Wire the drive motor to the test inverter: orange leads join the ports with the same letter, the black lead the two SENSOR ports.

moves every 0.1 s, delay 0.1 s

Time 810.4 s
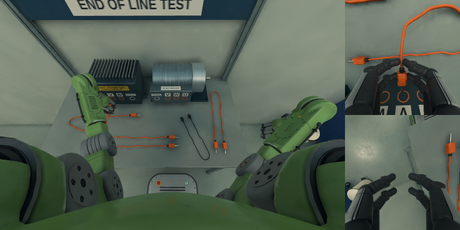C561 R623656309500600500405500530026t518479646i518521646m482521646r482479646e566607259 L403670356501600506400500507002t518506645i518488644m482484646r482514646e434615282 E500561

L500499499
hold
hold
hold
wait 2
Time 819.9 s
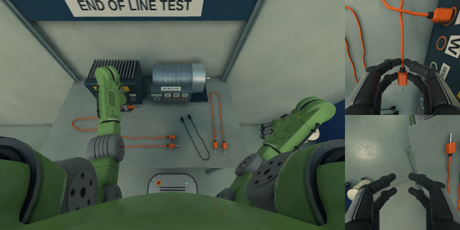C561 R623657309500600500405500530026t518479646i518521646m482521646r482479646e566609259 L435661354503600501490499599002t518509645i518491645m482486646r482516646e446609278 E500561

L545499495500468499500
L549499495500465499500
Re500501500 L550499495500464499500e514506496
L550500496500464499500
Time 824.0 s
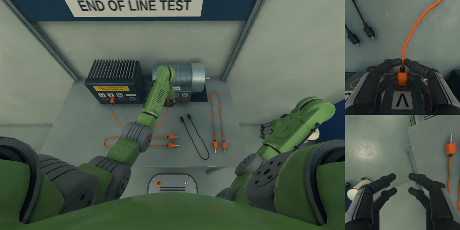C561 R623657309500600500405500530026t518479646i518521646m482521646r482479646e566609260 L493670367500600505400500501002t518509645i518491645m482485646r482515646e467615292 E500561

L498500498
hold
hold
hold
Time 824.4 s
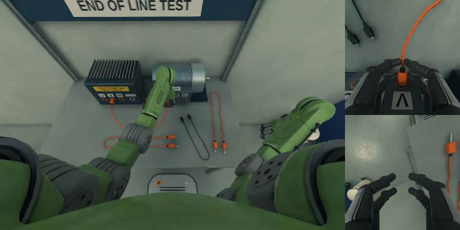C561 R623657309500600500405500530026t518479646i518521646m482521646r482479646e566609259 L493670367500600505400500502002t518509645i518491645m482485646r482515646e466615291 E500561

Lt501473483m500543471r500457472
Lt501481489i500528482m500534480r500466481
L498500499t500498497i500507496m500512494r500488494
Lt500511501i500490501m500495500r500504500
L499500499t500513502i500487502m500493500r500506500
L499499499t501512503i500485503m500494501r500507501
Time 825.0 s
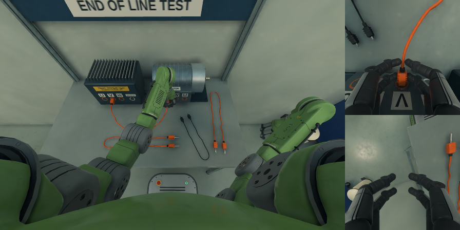C561 R623657309500600500405500530026t518479646i518521646m482521646r482479646e566609259 L492670367500600505400500501012t518515645i518487645m482482646r482517646e466615291 E500561

L499494499t500504501i500493501m500496500r500504501
L500487498500501500500i500499500m500499500
L500480490500507500500t500499500
L499477479499514500500r500499500
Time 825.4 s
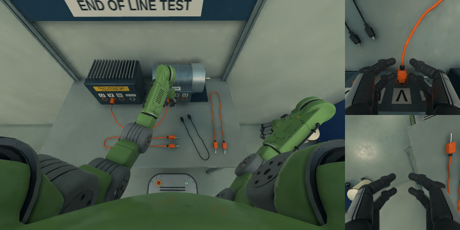C561 R623657309500600500405500530026t518479646i518521646m482521646r482479646e566609259 L493665365500600505400500505028t518522647i518478647m482478647r482522647e466614290 E500561

L499484466499522500500
L500493456499529500500
L500499451499533501500
L499500451499534501500
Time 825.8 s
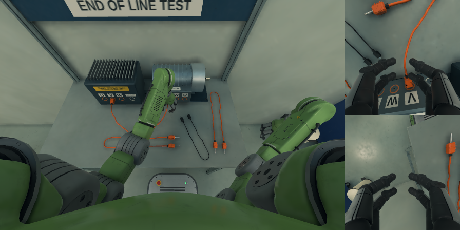C561 R623657309500600500405500530026t518479646i518521646m482521646r482479646e566609259 L493661350502600505409500541027t518522647i518478647m482478647r482521647e463616277 E500561

L499501452499534500500
L500502453499534500500
L500505452499534501500
L500509452499534501500
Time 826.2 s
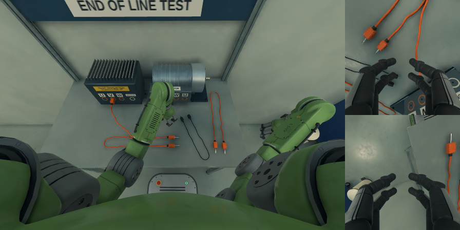C561 R623657309500600500405500530026t518479646i518521646m482521646r482479646e566609259 L493662331503600504438499579027t518522647i518478647m482478646r482521647e458618261 E500561

L500514452499534501500
L500518453499534501500
L499520457499531500500
L499519462499526500500
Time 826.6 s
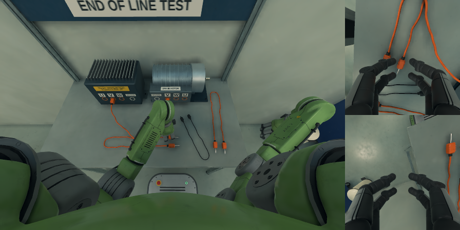C561 R623657309500600500405500530026t518479646i518521646m482521646r482479646e566609260 L493669312503600502481499598027t518522647i518478647m482478646r482521647e451620247 E500561

L499513473499519500500
L499508482499512500500
L499504492499506500500
hold
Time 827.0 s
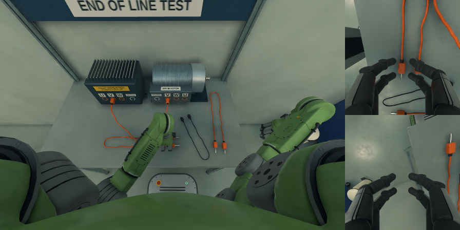C561 R623657309500600500405500530026t518479646i518521646m482521646r482479646e566609260 L493673304503600500501500600027t518522647i518478647m482478646r482521647e447620241 E500561

L500500499500500500500
hold
hold
L499503499
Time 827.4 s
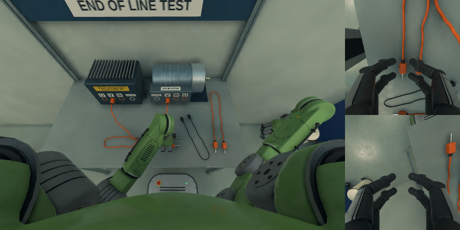C561 R623657309500600500405500530026t518479646i518521646m482521646r482479646e566609259 L493673304503600500501500600027t518522647i518478647m482478646r482521647e447620241 E500561

L499508499
L500514499500499500500
L500518499
L500518499500499499500
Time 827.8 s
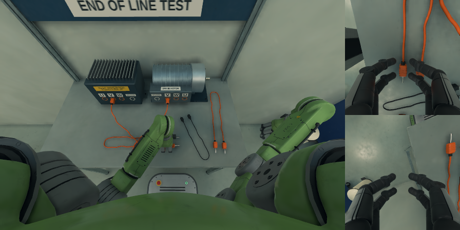C561 R623657309500600500405500530026t518479646i518521646m482521646r482479646e566609260 L493677304503600500500500600027t518522647i518478647m482478646r482521647e447621241 E500561

L499515499
L499511500
L499508499t500497500i500503500m500503500r500497500
L499505499t500494500i500505500m500505500r500495500
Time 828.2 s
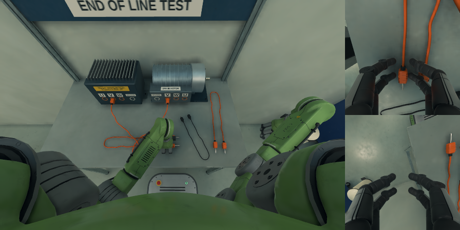C561 R623657309500600500405500530026t518479646i518521646m482521646r482479646e566609260 L493684304503600500499500600026t518521647i518479647m482478646r482521647e447624241 E500561

Li500505500r500495500
Lt500494500i500505500m500505500r500494500
Lt500494500i500505500m500505500r500494500
Lt500494500i500505500m500500499r500499500
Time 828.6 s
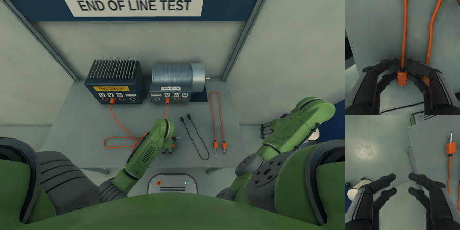C561 R623657309500600500405500530026t518479646i518521646m482521646r482479646e566609260 L493684304503600500499500600012t518513647i518485647m482482647r482517648e447624241 E500561

Li500505500m500500499r500500499
Lt500497498i500505498m500508498r500491497
Lt500490495i500514494m500519494r500480493
L500496499t500483491i500524487m500529487r500470486
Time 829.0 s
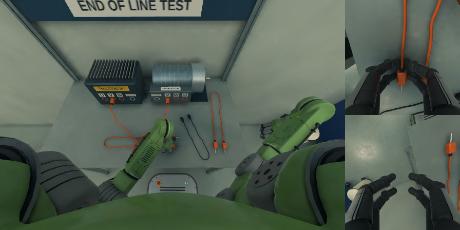C561 R623657309500600500405500530026t518479646i518521646m482521646r482479646e566609260 L493684304503600500499500600004t518509646i518489646m482483647r482516647e447624241 E500561

L500491499t500478488i500530482m500536481r500464480
L499483499m500535481
L499477499t500480488i500529483r500466480
L499473499t500480489i500528484m500533483r500466482
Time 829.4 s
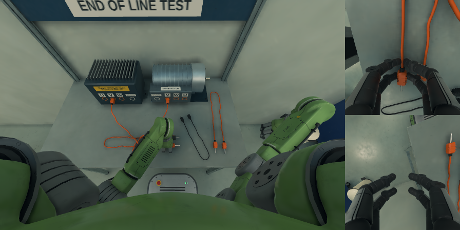C561 R623657309500600500405500530026t518479646i518521646m482521646r482479646e566609259 L493678304504600500499500600002t518508646i518490645m482484647r482514647e447622241 E500561

L500474500t500481489i500527484r500467482
L499480500m500532483
L499487499i500527485
L499494499
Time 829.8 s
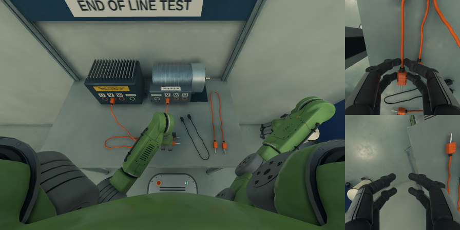C561 R623657309500600500405500530026t518479646i518521646m482521646r482479646e566609260 L493670304504600500499500600002t518508646i518490645m482484647r482514647e447620241 E500561

Lm500533483
L500499499
hold
hold
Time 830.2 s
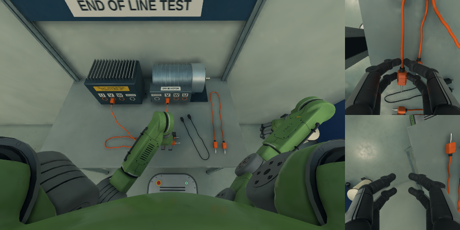C561 R623657309500600500405500530026t518479646i518521646m482521646r482479646e566609259 L493669304504600500500500600002t518508646i518490645m482484647r482515647e448619241 E500561

L498499500
L494496502500497500500
L488492506500493500500
L478486514500487500500
L468482521500482500500
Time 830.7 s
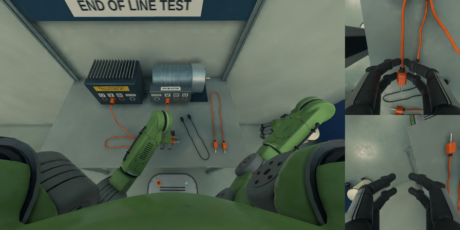C561 R623657309500600500405500530026t518479646i518521646m482521646r482479646e566609260 L490667306504600500493500600002t518508646i518490645m482484647r482515647e448618242 E500561

L459484527500476500500
L454490530500473500500
L451495532501472500500
L451498533501471501500m500532483
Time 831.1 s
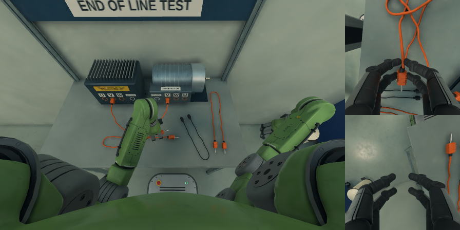C561 R623657309500600500405500530026t518479646i518521646m482521646r482479646e566609260 L473662318505600501460501591002t518508646i518490645m482484647r482515647e450617246 E500561

L451499533501471501500
L451499532501471501500
L450499532501471500500
L451500532501471500500
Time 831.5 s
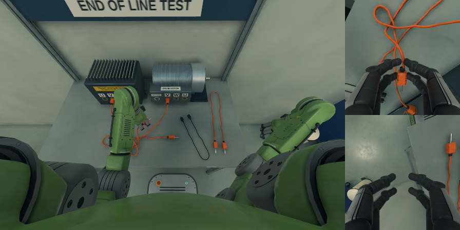C561 R623657309500600500405500530026t518479646i518521646m482521646r482479646e566609259 L456661330504600503430500571002t518508646i518490645m482484647r482515647e451618253 E500561

L451501532501471501500
L452503532501472501500
L455507530501474501500
L459511528501475501500
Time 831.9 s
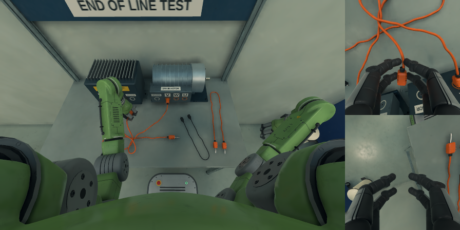C561 R623657309500600500405500530026t518479646i518521646m482521646r482479646e566609259 L434663345503600505405501532002t518508646i518490645m482484647r482515647e445619270 E500561

L464514524501479501500
L471514520502483501500
L480511514502488501500
L487507509501492501500
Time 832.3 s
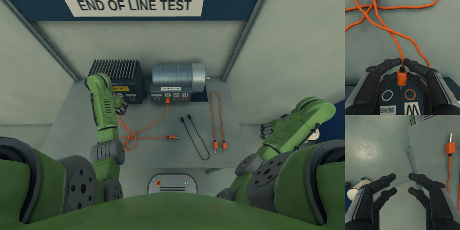C561 R623657309500600500405500530026t518479646i518521646m482521646r482479646e566609259 L420668354501600505400500504002t518508646i518490645m482484647r482515647e441620279 E500561

L494503503501496500500i500527485
hold
hold
hold
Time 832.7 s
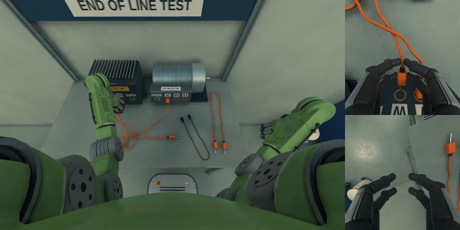C561 R623657309500600500405500530026t518479646i518521646m482521646r482479646e566609259 L417670356500600506400500499002t518508646i518490645m482484647r482515647e440620280 E500561

hold
hold
L501500499
hold
hold
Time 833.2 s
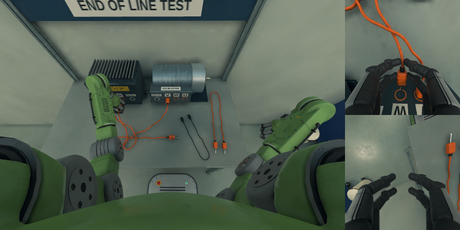C561 R623657309500600500405500530026t518479646i518521646m482521646r482479646e566609259 L418670356500600506400500499002t518508646i518490645m482484647r482515647e440620279 E500561

hold
L501499503
L501499507499500500500m500533483
L501499509
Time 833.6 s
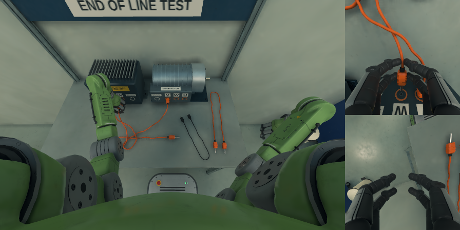C561 R623657309500600500405500530026t518479646i518521646m482521646r482479646e566609259 L418670358500600506400500499002t518508646i518490645m482484647r482515647e440619281 E500561

L500499509
L500499509
L500498510
L500499511m500532483
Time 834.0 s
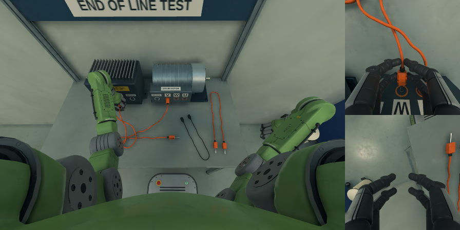C561 R623657309500600500405500530026t518479646i518521646m482521646r482479646e566609259 L418670362500600505400500499002t518508646i518490645m482484647r482515647e439618285 E500561

L500499512
L500499513
L500499514
L500499515t500480489
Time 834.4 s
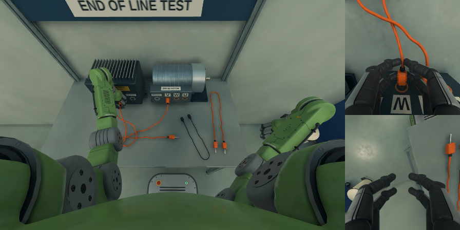C561 R623656309500600500405500530026t518479646i518521646m482521646r482479646e566609260 L418670367500600505400500499002t518508646i518491645m482484646r482515647e438616291 E500561

L500499514
L500499510
L500499507
L500499504
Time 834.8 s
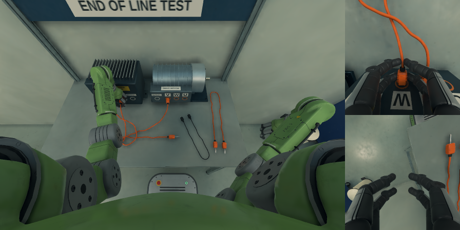C561 R623656310500600500405500530026t518479646i518521646m482521646r482479646e566609261 L418670369500600505400500499002t518508646i518491645m482484646r482515647e438615293 E500561

L500499500
L500500498
L501500497
hold
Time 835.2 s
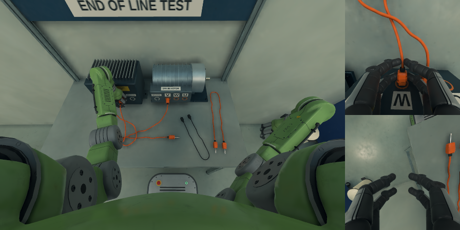C561 R623657309500600500405500530026t518479646i518521646m482521646r482479646e566609259 L418670367500600505400500499002t518508646i518491645m482485646r482515647e439616290 E500561

L501500498500500500500
hold
hold
L501500499t500481489i500526485m500531484r500467482
Lt500488493i500518491m500523489r500475488
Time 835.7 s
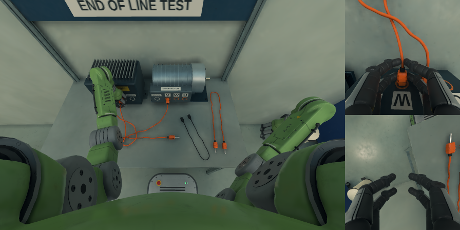C561 R623657309500600500405500530026t518479646i518521646m482521646r482479646e566609259 L418670367500600506400500499002t518509646i518491645m482484646r482515647e439616289 E500561

L500500499t500502499i500501499m500507497r500492496
Lt500512500i500489501m500495500r500505499
L500500499t500513501i500487502m500494500r500506499
L500499499i500488502m500494500r500506500
L500494499t500503501i500495501
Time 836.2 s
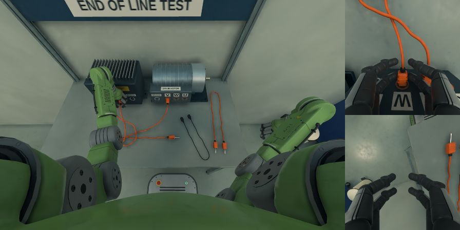C561 R623657309500600500405500530026t518479646i518521646m482521646r482479646e566609259 L418670367500600505400500499026t518521646i518480646m482479646r482521646e438616290 E500561

L501488498m500499500r500501500
L506480493500504500500
L514477486500509500500
L526483476500516500500
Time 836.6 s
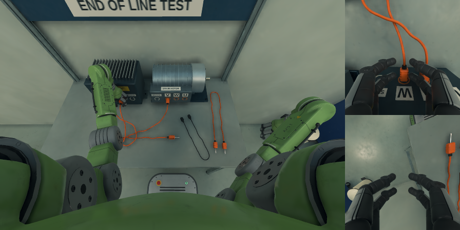C561 R623657309500600500405500530026t518479646i518521646m482521646r482479646e566609259 L420664365500600506400500502027t518522647i518478647m482478646r482522646e439615289 E500561

L536493469499522500500
L542499466499526500500
L544500468499527500500
L545500469499527500500
